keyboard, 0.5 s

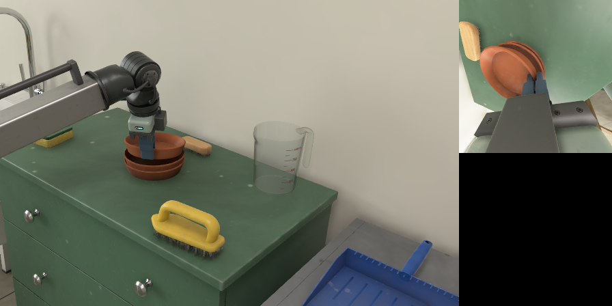R -161 513 1075, 2 96 27, -10 27 -96, 7. Camera 591, 2 43 90, 100 -6 0

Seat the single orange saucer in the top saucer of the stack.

> f12 s2 i5 l1 x7
